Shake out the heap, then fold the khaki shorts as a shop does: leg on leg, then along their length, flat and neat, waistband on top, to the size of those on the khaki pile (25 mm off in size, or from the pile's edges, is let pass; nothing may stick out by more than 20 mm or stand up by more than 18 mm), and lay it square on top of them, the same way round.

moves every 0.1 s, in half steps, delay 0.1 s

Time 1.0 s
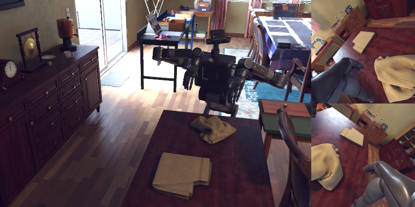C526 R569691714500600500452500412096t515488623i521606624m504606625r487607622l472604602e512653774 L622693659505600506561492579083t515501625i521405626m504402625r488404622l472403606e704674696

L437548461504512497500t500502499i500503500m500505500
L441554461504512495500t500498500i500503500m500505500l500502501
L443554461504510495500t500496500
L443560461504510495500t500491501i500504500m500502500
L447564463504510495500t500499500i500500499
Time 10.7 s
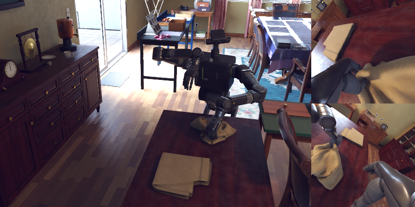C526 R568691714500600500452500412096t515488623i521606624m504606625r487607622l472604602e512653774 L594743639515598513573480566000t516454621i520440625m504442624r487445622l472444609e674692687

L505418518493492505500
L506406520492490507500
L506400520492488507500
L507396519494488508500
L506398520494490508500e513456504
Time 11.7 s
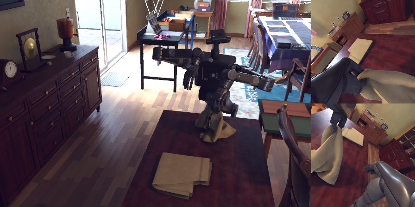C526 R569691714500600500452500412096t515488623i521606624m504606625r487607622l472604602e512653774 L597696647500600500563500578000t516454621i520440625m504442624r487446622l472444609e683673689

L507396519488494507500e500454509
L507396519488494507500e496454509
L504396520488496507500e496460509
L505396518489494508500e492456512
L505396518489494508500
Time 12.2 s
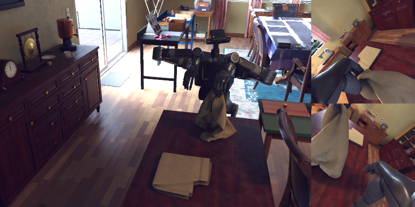C526 R569691714500600500452500412096t515488623i521606624m504606625r487607622l472604602e512653774 L598671651494599490559512580000t516454621i520440625m504442624r487446622l472444609e683662691

L505398518489494508500
L505396518488496507500
L507396519488494507500
L507396519488494507500
L505396518487494509500e485450522
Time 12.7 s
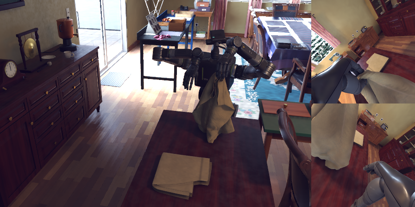C526 R569691714500600500452500412096t515488623i521606624m504606625r487607622l472604602e512653774 L599646654488597480553524581000t516454621i520440625m504442624r487446622l472444609e680651695

L505398518487494509500e484450523
L505398518489494508500e481450526
L506400516489494508500e476452526
L504402515488494507500e475454528
L504412515488496507500e478460527
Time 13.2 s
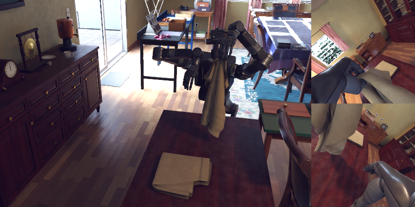C526 R569691714500600500452500412096t515488623i521606624m504606625r487607622l472604602e512653774 L600620657482593469547536581000t516454621i520440625m504442624r487446622l472444609e675638702

L503428512491496505500e479468525
L503444508494496504500e483476521
L500468504496498503500e490486511
R501498503 L500486504
hold
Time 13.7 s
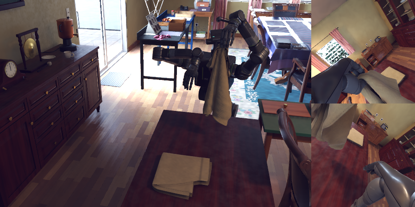C526 R568691714500600500452500412096t515488623i521606624m504606625r487607622l472604602e512653774 L601607658480591463543542580000t516454621i520440625m504442624r487446622l472444609e671633706

hold
hold
hold
hold
hold
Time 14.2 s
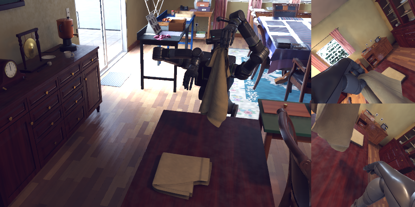C526 R569691714500600500452500412096t515488623i521606624m504606625r487607622l472604602e512653774 L601607658480591463543542580000t516454621i520440625m504442624r487446622l472444609e671633706

L500498504
hold
hold
hold
hold
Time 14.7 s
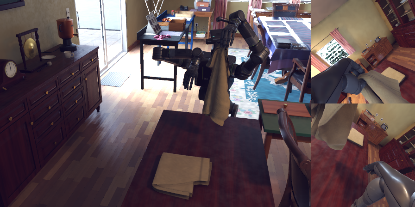C526 R569691714500600500452500412096t515488623i521606624m504606625r487607622l472604602e512653774 L601607659480591463543542580000t516454621i520440625m504442624r487446622l472444609e672633706

hold
hold
hold
hold
hold
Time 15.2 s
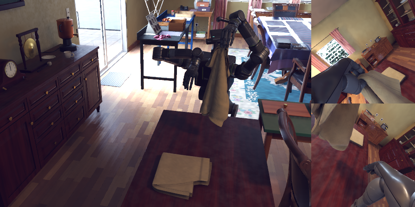C526 R569691714500600500452500412096t515488623i521606624m504606625r487607622l472604602e512653774 L601607659480591463543542580000t516454621i520440625m504442624r487446622l472444609e672633706

hold
hold
hold
hold
hold
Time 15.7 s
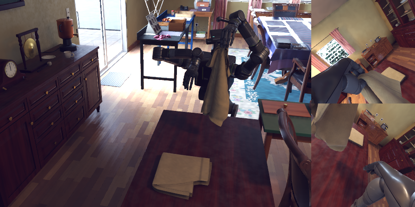C526 R569691714500600500452500412096t515488623i521606624m504606625r487607622l472604602e512653774 L601607659480591463543542580000t516454621i520440625m504442624r487446622l472444609e672633706

hold
hold
hold
hold
hold
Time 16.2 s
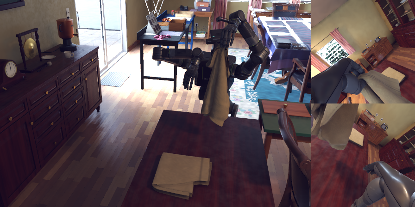C526 R569691714500600500452500412096t515488623i521606624m504606625r487607622l472604602e512653774 L601607659480591463543542580000t516454621i520440625m504442624r487446622l472444609e672633706

hold
hold
hold
hold
hold
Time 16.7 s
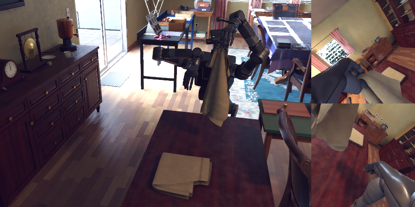C526 R569691714500600500452500412096t515488623i521606624m504606625r487607622l472604602e512653774 L601607659480591463543542580000t516454621i520440625m504442624r487446622l472444609e672633706

hold
hold
hold
hold
hold
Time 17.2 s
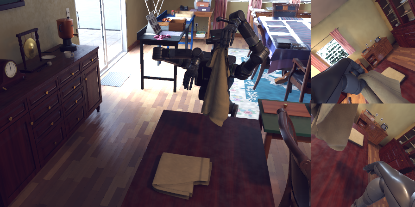C526 R569691714500600500452500412096t515488623i521606624m504606625r487607622l472604602e512653774 L601607659480591463543542580000t516454621i520440625m504442624r487446622l472444609e672633706

hold
hold
hold
hold
hold
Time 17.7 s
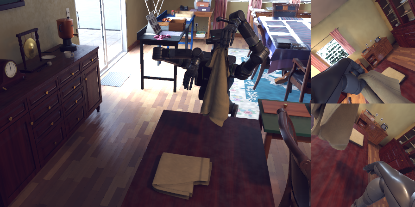C526 R569691714500600500452500412096t515488623i521606624m504606625r487607622l472604602e512653774 L601607659480591463543542580000t516454621i520440625m504442624r487446622l472444609e672633706

hold
hold
hold
hold
hold
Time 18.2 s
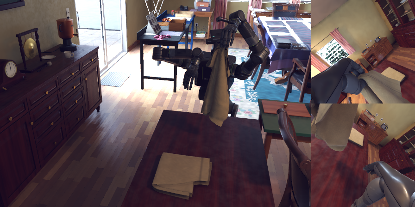C526 R569691714500600500452500412096t515488623i521606624m504606625r487607622l472604602e512653774 L601607659480591463543542580000t516454621i520440625m504442624r487446622l472444609e672633706

hold
hold
hold
hold
hold
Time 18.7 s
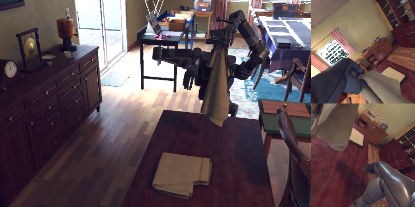C526 R569691714500600500452500412096t515488623i521606624m504606625r487607622l472604602e512653774 L601607659480591463543542580000t516454621i520440625m504442624r487446622l472444609e672633706

hold
hold
hold
hold
hold
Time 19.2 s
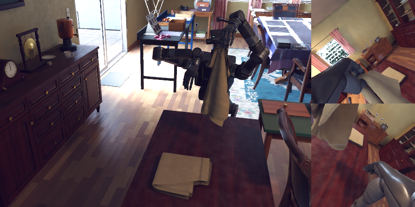C526 R569691714500600500452500412096t515488623i521606624m504606625r487607622l472604602e512653774 L601607659480591463543542580000t516454621i520440625m504442624r487446622l472444609e672633706

hold
hold
hold
hold
hold
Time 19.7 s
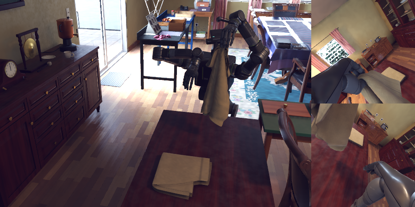C526 R569691714500600500452500412096t515488623i521606624m504606625r487607622l472604602e512653774 L601607659480591463543542580000t516454621i520440625m504442624r487446622l472444609e672633706

hold
hold
hold
hold
hold
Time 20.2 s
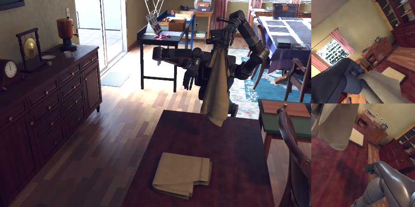C526 R569691714500600500452500412096t515488623i521606624m504606625r487607622l472604602e512653774 L601607659480591463543542580000t516454621i520440625m504442624r487446622l472444609e672633706

hold
hold
hold
hold
hold
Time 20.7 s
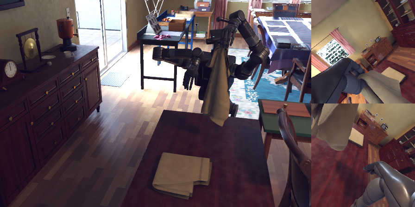C526 R569691714500600500452500412096t515488623i521606624m504606625r487607622l472604602e512653774 L601607659480591463543542580000t516454621i520440625m504442624r487446622l472444609e672633706

R494492499498498495500 L500496504500504500500
R489488495496498489500t500501500r500499500l500499500 L498498504500506500500
R480482490494496484500t500505502i500497501m500498500 L495502502500510500500
R477476489494494480500t500501501i500498501r500498500l500499501 L492502503500512500500
R474472485493494477500l500498501 L492504503499514502500
R473470483492494474500t500499500i500499500m500498500r500498500l501497502 L492504503499516502500
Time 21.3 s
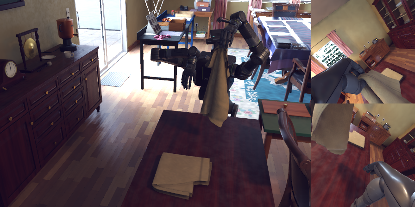C526 R565687711513599497455503411096t515491624i521604625m504605625r488605622l472603603e506657780 L599608658477591465549542576000t516454621i520440625m504442624r487446622l472444609e672635704

R476470482492494474500r500499500l500499500 L492504503500518500500
R476470480493494472500t500501501m500498500r500499500 L492504503500518500500
R477470478493494472500r500499500 L492504503500518500500
R477470478492494474500t500503501i500503499m500498500r500498500l499501499 L492506503500516500500
R479468479492492474500t500504501 L492504503500516500500
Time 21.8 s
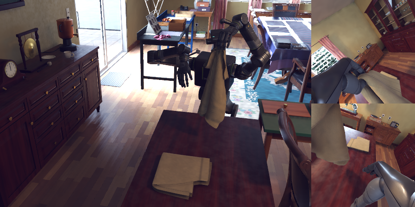C526 R560680705535593493461508408095t515491624i521598626m504602625r488603622l473599605e500664784 L597610658472591469560542568000t516454621i520440625m504442624r487446622l472444609e673638702

R481468480492492474500t500509502i500500501m500497500r500498500 L492504503499516502500
R481470480492494474500t500501500i500503499m500499500r500499500 L493504501499516502500
R482470478492494474500t500505501i500501500m500497500r500498500l500502499 L493506501500516500500
R482470478493494472500t500497499i500501499m500499500r500499500 L493504501500518500500
R482468478493494472500t500502500i500498500m500499500r500498500 L492504503500518500500
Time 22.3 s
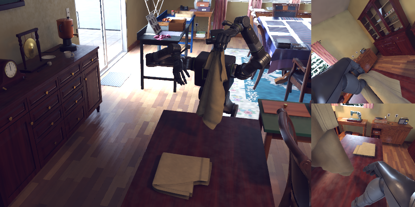C526 R556672699556582491469510405087t515498625i521600626m504599625r488600622l473597606e498670785 L595612658467591473569542559000t516454621i520440625m504442624r487446622l472444609e672641700

R482468478493494472500t500509501i500495501m500497500 L492504503500518500500
R484470477492494474500t500499500i500499500m500499500r500498500l499501500 L492504503500516500500
R487470476495494473500t500502500i500498500m500498500 L492506503500516500500
R490468475498496472500t500495498i500502499r500498500l500499500 L493506501500516500500
R492466472500496471500t500499500i500501500 L493504501499518502500
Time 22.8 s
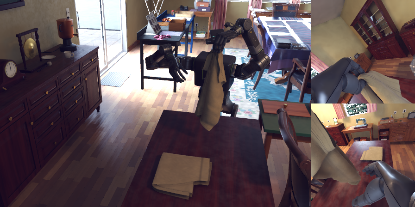C526 R552664693575566491477513403082t515500626i521596626m504597625r488598622l472598606e499674782 L592615658464591478577542548000t516454621i520440625m504442624r487446622l472444609e671643698

R494468471500496473500t500509501i500495501m500495500r500498500l500499501 L492504503499518502500
R500468469498496472500t500499500i500499500m500499500l500501500 L492506503500518500500
R502468468498496472500t500506500i500498500m500498500r500498500l500499501 L492504503500518500500
R505466467500496471500t500494498i500503499m500501500l500501499 L492504503498516499500
R506468465500496471500t500499499i500498499m500499500r500498500l500497501 L493504501500516500500
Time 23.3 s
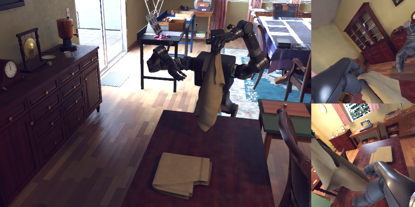C526 R552656685587548494484516403078t515502626i521595626m504594625r488596622l472597606e503676776 L590616658461591484583542536000t516454621i520440625m504442624r487446622l472444609e669645697

R508466464498496472500i500501500l500498501 L493506501500518500500
R510468465498496472500t500510501i500496501m500495500r500498500 L492506503500518500500
R512468466500496473500t499500500i501500500m500499500 L492504503500516500500
R510470469501498476500t500506500i500496500m500499500l499500500 L494502504500514500500
R509472476500498482500t500497499i500502499m500501500l500499500 L495502502500512500500
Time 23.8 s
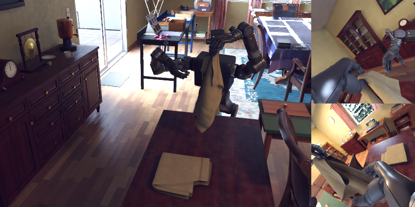C526 R554647675597523498493520402073t515504625i521593626m504591625r488593621l472594607e512675765 L587619658459591490588542523000t516454621i520440625m504442624r487446622l472444609e664646696

R508480484498498486500t500499500i500501500m500499500 L496500505500508500500
R506490492t500496500i500499500m500501500 L498498504500504500500
Rt500498500i500498500m500501500l500499501 L500498504
hold
R500496504l500499500
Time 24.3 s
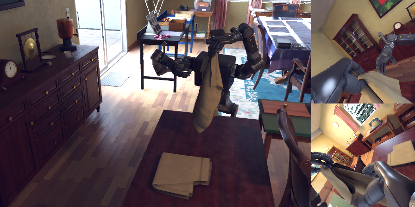C526 R556643671599515499496520402075t515502625i521592626m504592625r488593622l472593608e515675762 L586619658458591492589542518000t516454621i520440625m504442624r487446622l472444609e663646697

Rl500501500
L501496503
hold
R501496507
hold
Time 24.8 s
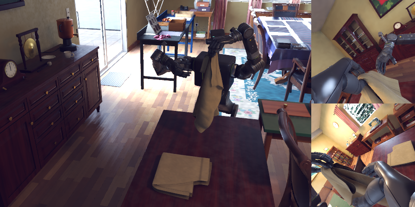C526 R556643671599515499496520402075t515502625i521592626m504592625r488593622l472594608e515675762 L586620658458591492589542518000t516454621i520440625m504442624r487446622l472444609e663646697

Rm500499500
hold
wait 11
R512498503t500501500i500499500m500499500r500498500l500499500
R525500503501500498500t500505500i500498500m500498500r500496500l500497501
R541504502t500501500i500499500m500498500r500498500l500498501
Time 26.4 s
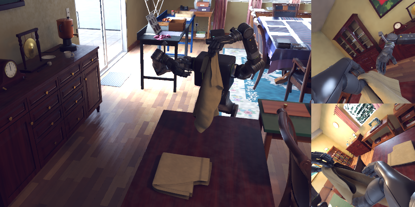C526 R558643672599515499496520402073t515503625i521591626m504591625r488591621l472592608e515675762 L586619658458591492589542518000t516454621i520440625m504442624r487446622l472444609e663646697

R550506502t500503500i500499500r500496500l500497501
R559506502t501513500i500493500m500495500
R562506501t500503500i500496500r500495500l500496501
R562506501t500501500i500496500m500496500l500498500
R557506501t500504500i500497500m500498500l500497500
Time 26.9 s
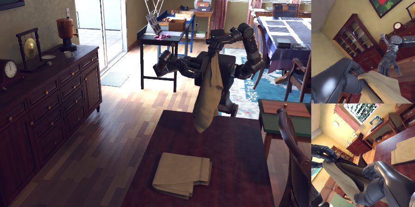C526 R572645671599515499496520402061t515510625i521586626m504585625r488585621l472587609e516678761 L586619658458591492589542518000t516454621i520440625m504442624r487446622l472444609e663646697

R546504502t501515499i500493500m500496500
R532502502t500500499i500500499m500499500
R516500503i500501500
hold
Rt500496500
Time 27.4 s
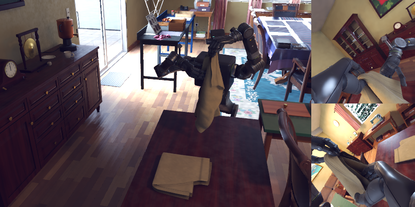C526 R579647671599515499496520402057t515512624i521584626m504583625r488585621l472585609e517679760 L587619658458591492589542518000t516454621i520440625m504442624r487446622l472444609e663646697

hold
hold
hold
hold
Rt500501500m500499500l500499500
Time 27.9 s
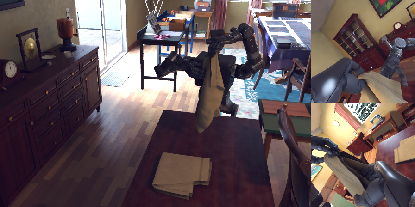C526 R579646671599515499496520402059t515510624i521583626m504584625r488585621l472585609e517679760 L587619658458591492589542518000t516454621i520440625m504442624r487446622l472444609e663646697

Rt500506500i500495500m500495500r500495500l500495500
hold
Rt500505500m500495500r500495500l500495500
Rt500504500i500495500m500495500r500495500l500495500
Rt500504500i500495500m500495500r500495500l500495500
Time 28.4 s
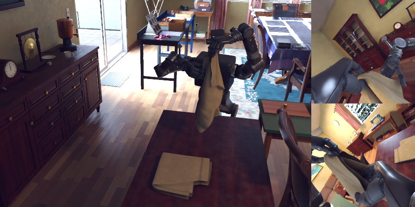C526 R579646671599515499496520402046t515516624i521578626m504577625r488578622l472578609e517679760 L587619658458591492589542518000t516454621i520440625m504442624r487446622l472444609e663646697

Ri500494500m500495500r500495500l500495500
Rt500503500i500494500m500495500r500495500l500495500
Rt500503500i500494500m500495500r499495500l500495500
Rt500504500i500494500m500495500r499495500l500495500
Rt500504500i500494500m500495500r500495500l500495500
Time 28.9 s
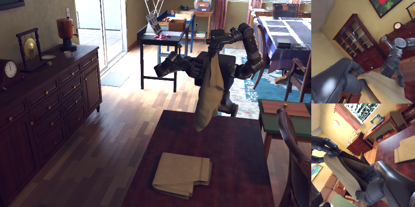C526 R579646671599515499496520402033t515521624i521568626m504569625r487570622l472570609e517679760 L587619658458591492589542518000t516454621i520440625m504442624r487446622l472444609e663646697

Rt500504500i500494500m500495500r500495500l501495500
Rt500504500i500493500m500495500r500495500l501495500
Rt500504500i500493500m500495500r500495500l500495500
Rt500504500i500493499m500495500r500495500l500495500
Rt499504500i500493499m500495500r500495500l500495500
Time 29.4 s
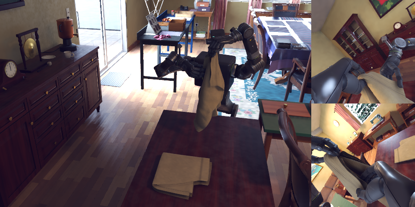C526 R579646671599515499496520402018t516527624i521558626m504561625r487562622l472562609e517679760 L587619658458591492589542518000t516454621i520440625m504442624r487446622l472444609e663646697

Rt499504500i500494500m500495500r500495500l500495500
Rt500505500i500495500m500495500r500495500l500495500
Rt500505500i500494500m500495500r500495500l500495500
Rt500505500i500494499m500495500r500495500l500495500
Rt500505500i500495499m500495500r500495500l500495500
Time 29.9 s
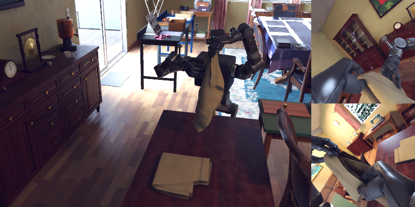C526 R579646671599515499496520402004t515533625i521551626m504554626r487555622l472554609e517679760 L587619658458591492589542518000t516454621i520440625m504442624r487446622l472444609e663646697

Rt500506500m500494500r500495500l500495500
Rt500507500m500494500r500494500
Rt500505499i500498499m500497499
Rt501518494i499490496m500495497
Rt503531487i498483493m501491495
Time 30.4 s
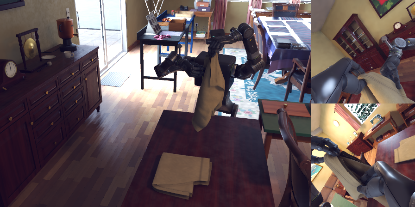C526 R579646671599515499496520402000t515534626i522549625m504550626r487547622l472549609e517679760 L587619658458591492589542518000t516454621i520440625m504442624r487446622l472444609e663646697

Rt505539481i497480490m501488493
hold
hold
hold
hold
